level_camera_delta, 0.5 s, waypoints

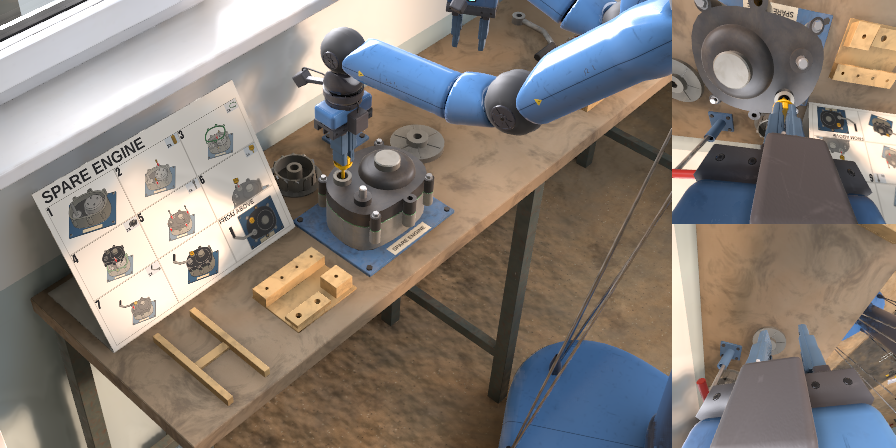R 259 1215 1777, 0 100 0, 97 0 -25, 41. L 10 1239 1457, 0 100 0, -72 0 -69, 7. Base. Camera 1402, 0 70 72, 100 0 0

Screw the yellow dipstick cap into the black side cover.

R500500500 L500522500500500500493
